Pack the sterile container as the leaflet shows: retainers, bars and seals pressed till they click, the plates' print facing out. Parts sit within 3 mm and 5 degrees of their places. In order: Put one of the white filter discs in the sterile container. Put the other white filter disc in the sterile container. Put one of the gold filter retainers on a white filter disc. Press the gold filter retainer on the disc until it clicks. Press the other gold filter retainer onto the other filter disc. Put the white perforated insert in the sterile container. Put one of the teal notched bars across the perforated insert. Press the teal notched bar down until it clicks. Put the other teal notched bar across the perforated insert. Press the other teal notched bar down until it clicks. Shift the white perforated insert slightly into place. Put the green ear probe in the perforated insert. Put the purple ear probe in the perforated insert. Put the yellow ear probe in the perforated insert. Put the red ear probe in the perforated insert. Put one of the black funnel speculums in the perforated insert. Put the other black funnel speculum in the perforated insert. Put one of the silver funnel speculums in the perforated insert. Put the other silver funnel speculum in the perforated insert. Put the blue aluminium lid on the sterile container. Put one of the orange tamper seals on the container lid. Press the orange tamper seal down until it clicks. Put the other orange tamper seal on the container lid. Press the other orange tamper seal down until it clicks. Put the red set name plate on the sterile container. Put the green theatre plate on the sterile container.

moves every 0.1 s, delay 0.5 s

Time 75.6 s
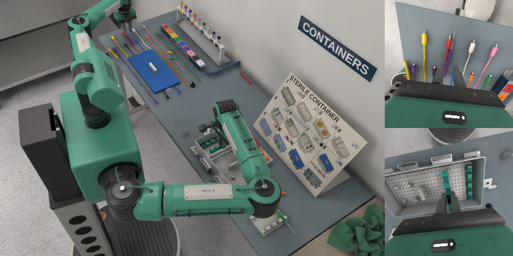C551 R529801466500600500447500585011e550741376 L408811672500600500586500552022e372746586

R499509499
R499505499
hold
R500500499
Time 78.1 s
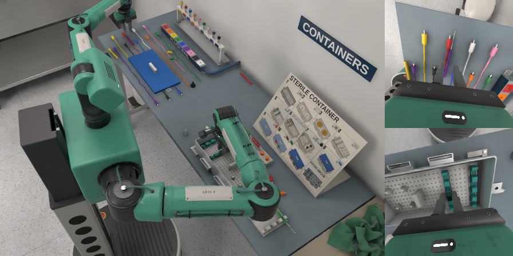C551 R529809466500600500447500585018e550746376 L408811672500600500586500552022e372746586

hold
hold
hold
R499503499
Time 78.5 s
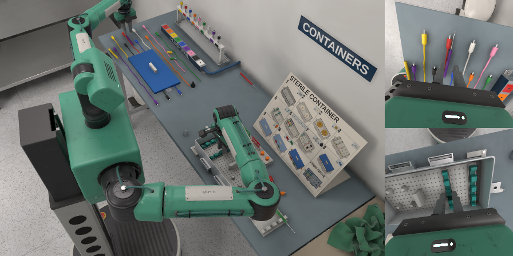C551 R529808466500600500447500585017e550746376 L408811672500600500586500552022e372746586

R499507499
R499509499
R500511499
R500515499
R500517499
R500518499
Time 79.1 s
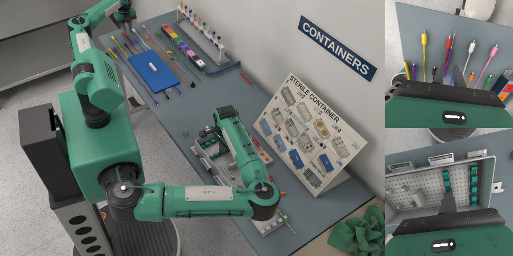C551 R529809466500600500447500585000e550746376 L408811672500600500586500552022e372746586

hold
hold
R500513498e500503501
R500508498
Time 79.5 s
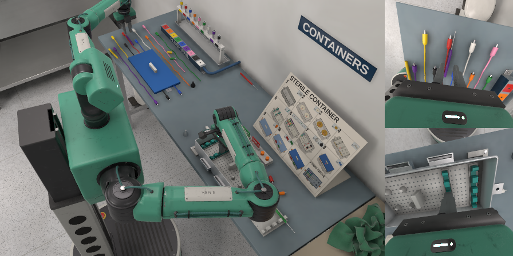C551 R529810466500600500447500585000e550747376 L408811672500600500586500552022e373746586

R500501498
R500492497
R504477491
R509466482501500500532
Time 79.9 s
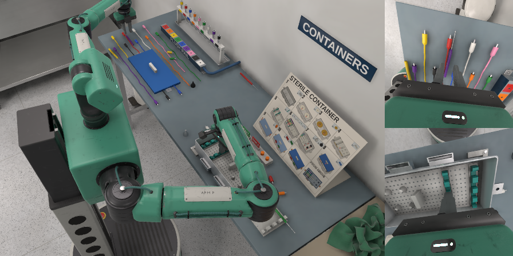C551 R529810466500600500447500585000e550748377 L408811672500600500586500552022e373746586

R518475469
R524492461e497494460
R521507466500501500500
R514515477
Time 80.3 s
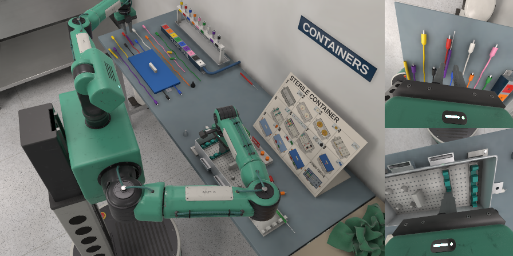C551 R529808466500600500447500585000e550746376 L409811673500600500586500552022e373746586

R506517489
R501515497
R499514499
R499514498
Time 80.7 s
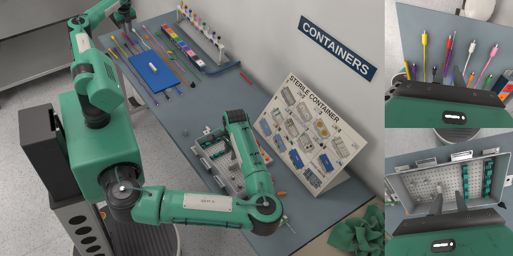C551 R537800453500600501447499585032e549742363 L408811672500600500586500552022e372746586

R500511498
R500507499
hold
hold
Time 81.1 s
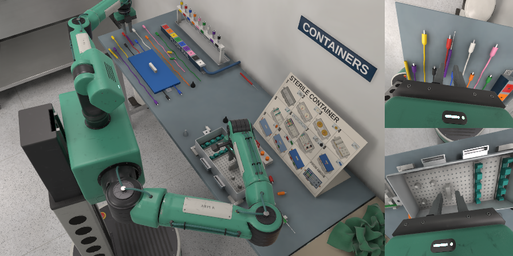C551 R540807449499600501447499585032e548745357 L408811672500600500586500552022e373747586

R499500499500500499468
hold
hold
R500499499
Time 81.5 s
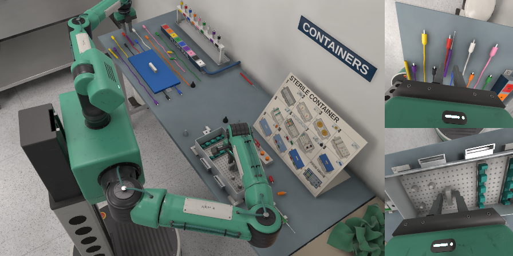C551 R539812449499600500448499585032e548747357 L408811672500600500586500552022e373747586

hold
R499498498
R498498497
R498499497
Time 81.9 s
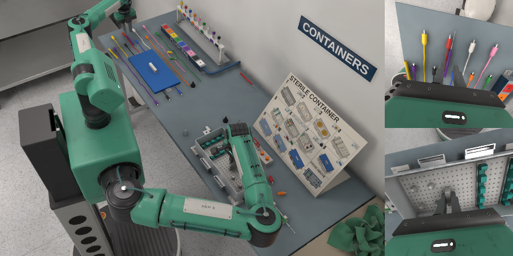C551 R539812449500600500448500585011e548748357 L408811672500600500586500552022e373747586

R499500498
hold
hold
R499499499500500500517
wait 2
